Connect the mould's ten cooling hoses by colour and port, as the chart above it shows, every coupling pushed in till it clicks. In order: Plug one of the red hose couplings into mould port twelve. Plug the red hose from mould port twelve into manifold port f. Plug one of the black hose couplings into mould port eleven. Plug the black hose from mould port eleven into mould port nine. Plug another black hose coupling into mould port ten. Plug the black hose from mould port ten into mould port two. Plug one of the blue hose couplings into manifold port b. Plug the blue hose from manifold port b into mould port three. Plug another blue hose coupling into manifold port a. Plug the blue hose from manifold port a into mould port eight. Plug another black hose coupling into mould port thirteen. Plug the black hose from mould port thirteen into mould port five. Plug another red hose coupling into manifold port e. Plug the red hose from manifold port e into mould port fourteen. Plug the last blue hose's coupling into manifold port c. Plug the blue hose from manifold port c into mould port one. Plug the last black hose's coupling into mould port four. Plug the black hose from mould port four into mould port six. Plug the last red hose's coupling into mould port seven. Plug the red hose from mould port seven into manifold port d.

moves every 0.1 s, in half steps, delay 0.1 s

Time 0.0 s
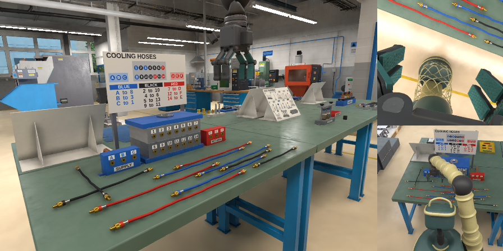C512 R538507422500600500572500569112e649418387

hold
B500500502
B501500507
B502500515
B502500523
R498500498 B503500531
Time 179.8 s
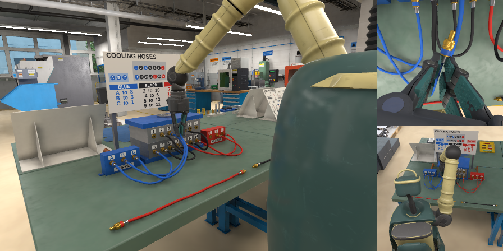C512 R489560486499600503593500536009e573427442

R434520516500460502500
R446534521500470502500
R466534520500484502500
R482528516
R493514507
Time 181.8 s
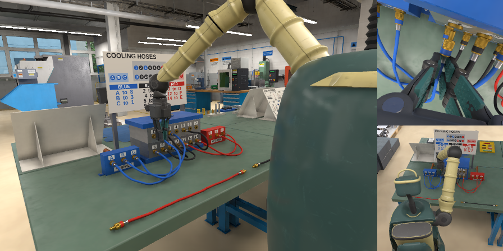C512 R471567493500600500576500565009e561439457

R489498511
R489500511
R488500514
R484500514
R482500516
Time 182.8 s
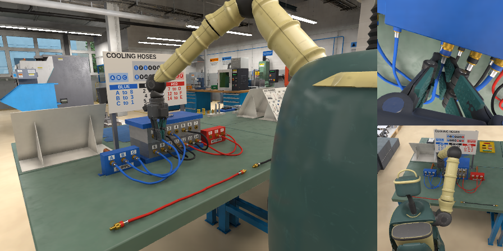C512 R468567496501600499576500565009e559441458

hold
hold
R500498498500500500500
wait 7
R500498498500500500515
R500498498500500500513
hold
hold
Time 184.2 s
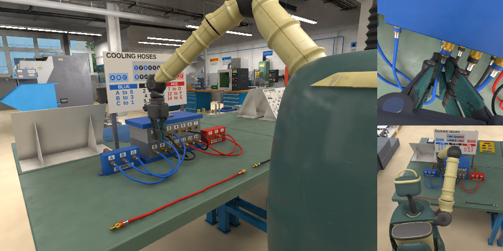C512 R468567496500600500576500564009e559441458

hold
hold
R500500500
hold
R502496500
R507476493500498502500
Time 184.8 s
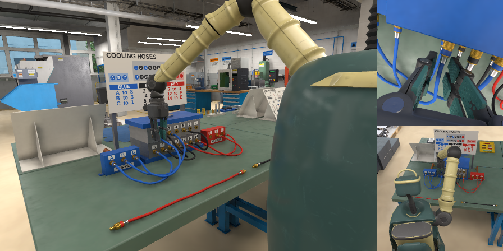C512 R468567496500600500576500565022e559441458

R519458488502496502540
R543458487502486500540
R565472488500474500537
R588490491498464500500
R602502493500460500500e604488525
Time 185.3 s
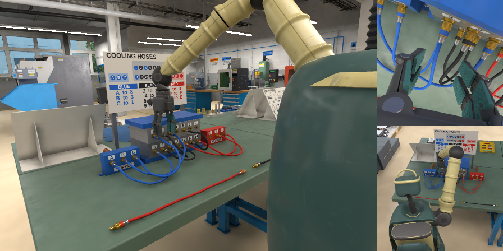C512 R477559493499600501569500572064e570435456

R606506491500458500500
R605506489500458500500
R606510491500456500500
R606514491500456500500e609510521
R606522493500458498500e608518523
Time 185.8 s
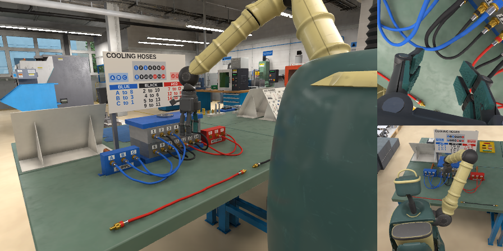C512 R504561491498600501536500593064e599433462

R604530493500458498500e603524521
R600536492500456500500e601528520
R594534490500458500500e583520506
R565524490500472498500e510474465
R534512496500486498500e434432422
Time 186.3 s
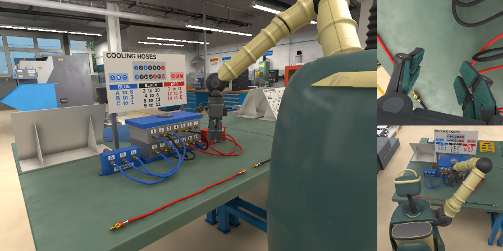C512 R532568489497600499497500600064e627439467

R516504498502492498500e426436423
R516502496502492498500e462468456
R522502497502492500500e487486477
R527510505500492500500e485486480
R520510502500490500500e477484475
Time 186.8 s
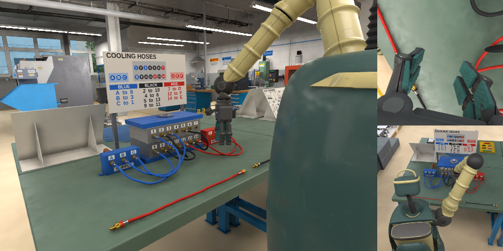C512 R539571488497600500487500599064e617428453

R515504494500490500500e476484473
R517504492502492500500e479486476
R538512495500486500500e474482471
R570526499500472500500e467476458
R592532495500460500500e469480460
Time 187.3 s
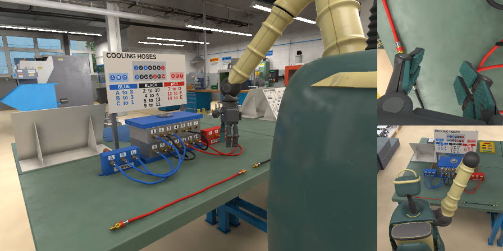C512 R546573488497600499476500597064e611423446

R599532488500456500500e480486470
R598532490500458500500e490492483
R592532495500460500500e497498494
R580528494502466500500e500500500
R562520492502474498500e500502502
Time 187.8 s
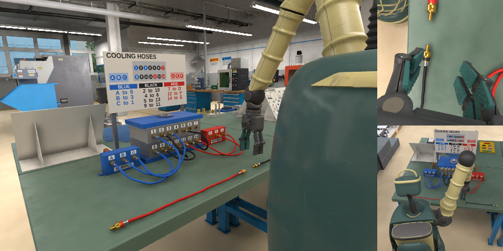C512 R571582487496600498443500582064e608420440

R540512495500482498500e498502502
R518506498e494500501
R504502500e492500501
Re494500501
hold
